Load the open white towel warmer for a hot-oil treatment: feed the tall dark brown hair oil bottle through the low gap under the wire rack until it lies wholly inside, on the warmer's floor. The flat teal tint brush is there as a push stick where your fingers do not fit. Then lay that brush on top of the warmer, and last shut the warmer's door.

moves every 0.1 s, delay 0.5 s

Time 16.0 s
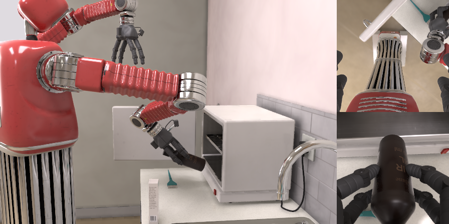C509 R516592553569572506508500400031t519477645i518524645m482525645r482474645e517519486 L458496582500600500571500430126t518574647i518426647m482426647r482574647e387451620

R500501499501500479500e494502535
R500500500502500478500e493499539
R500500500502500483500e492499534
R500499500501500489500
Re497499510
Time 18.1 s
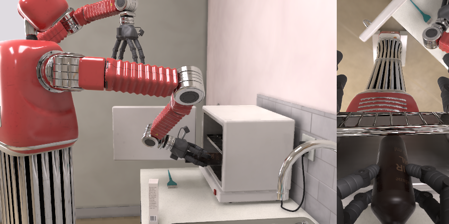C509 R542594556590542507508500400031t519476645i518524645m482525645r482475645e516514496 L458496582500600500571500430126t518574647i518426647m482426647r482574647e387451620

Ri501473489m501471489r501530488
Ri501473489m501471489r501530488
R499498499i501473489m501471489r501530488
Rt499513496i501479493m501478493r501523492
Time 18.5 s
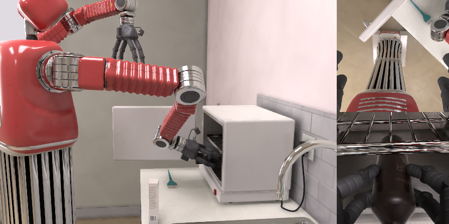C509 R550596556590542508509500400031t519476645i518524645m482525645r482475645e516515495 L458496582500600500571500430126t518574647i518426647m482426647r482574647e387451620

Rt500505499i500493498m500492498r500508498
Rt500499500i500501500m500500501r500500501
Rm500501500r500499500
hold
Rt500500499i500500499m500500499r500500499
Rt500498500i500502500m500501499r500499499
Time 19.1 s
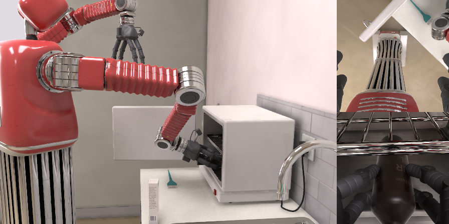C509 R551597556590542508509500400033t519476646i518524645m482526645r482474646e516515495 L458496582500600500571500430126t518574647i518426647m482426647r482574647e387451620

Rt500492501i500508501m500506500r500494500
Rt500487501i500512501m500511500r500489500
Rt500486501i500514501m500514501r500486501
Rt500488500i500513500m500513500r500487500
Ri500509500m500507500r500493500
Rt500496500m500503500r500497500
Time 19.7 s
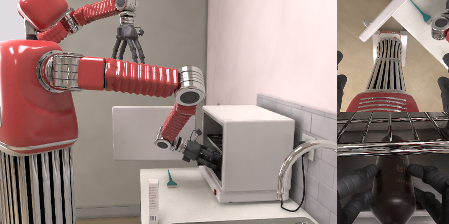C509 R551596556590542508509500400040t519472646i518528645m482531646r482470646e516515495 L458496582500600500571500430126t518574647i518426647m482426647r482574647e387451620

hold
hold
hold
hold
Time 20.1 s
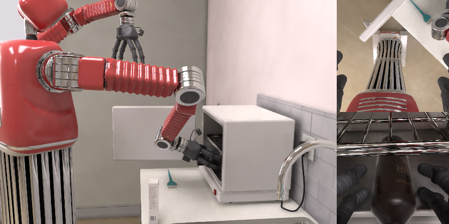C509 R551596556590542508509500400071t519456646i518543646m482545646r482455646e516515495 L458496582500600500571500430126t518574647i518426647m482426647r482574647e387451620

hold
R498498499
R491496499e500497503
R482493498
R470490497
R462487497501500501500
R457486498503502503500
R456487500506505506500
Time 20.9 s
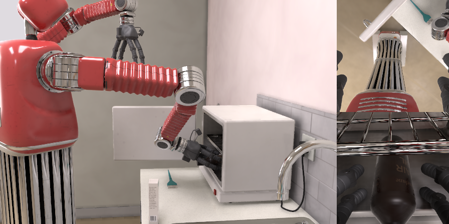C509 R550596556590542508509500400074t519455647i518545646m482546646r482455646e516515495 L458496582500600500571500430126t518574647i518426647m482426647r482574647e387451620

R464493504511509512500
R475498507515513516500
R483501508517515518500e501503493
R487502509518515519500
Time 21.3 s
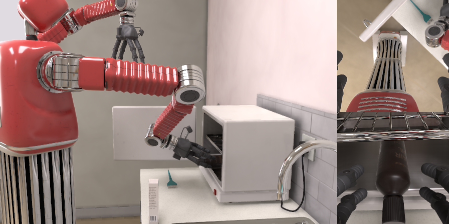C509 R539593555590543508509500400074t519455647i518545646m482546646r482455646e516514496 L458496582500600500571500430126t518574647i518426647m482426647r482574647e387451620

R489502510518516519500
R489503510516517518500
R489502510514518519500
R489503510512519519500
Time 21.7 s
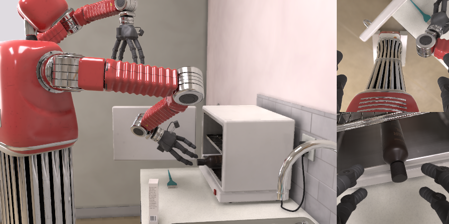C509 R523591557581558504492519402074t519455647i518545646m482546646r482455646e516516496 L458496582500600500571500430126t518574647i518426647m482426647r482574647e387451620

R489503510511520518500
R489503509511521517500
R489503510510522518500e499506499
R489502510508522518500e499504501
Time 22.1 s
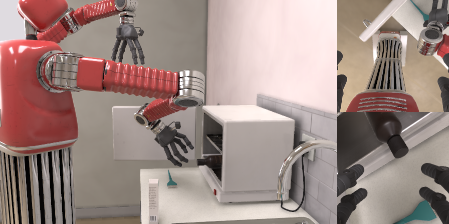C509 R518593561566575504465535413074t519455647i518545646m482546646r482455646e516518492 L458496582500600500571500430126t518574647i518426647m482426647r482574647e387451620

R489503510505522517500
R489503509504523517500
R490503509503522517500
R491503508503521516500
